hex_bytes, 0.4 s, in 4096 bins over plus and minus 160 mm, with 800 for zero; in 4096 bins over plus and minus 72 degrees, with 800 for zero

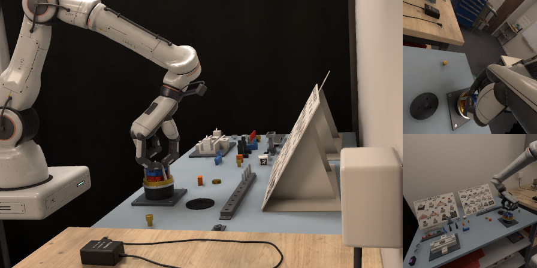R -140 327 1263, 9 99 13, -88 14 -45, 0, tips 24 54 154, 26 77 157, 9 64 90, -14 61 80, -31 59 72. Base. Camera 424, -2 19 98, 100 9 0

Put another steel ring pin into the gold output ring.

7F97F7825800800800FFF8008008008008008008008007F2800800800800800800800800800
